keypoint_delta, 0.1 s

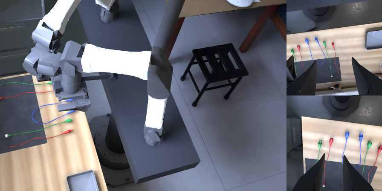R -99 1164 773, 1 100 3, 35 3 -94, 39. L -9 1052 609, -2 100 -3, 30 -2 -95, 75. Camera 2040, 16 84 52, 98 -18 0

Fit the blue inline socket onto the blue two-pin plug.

R508535475500499500502500501
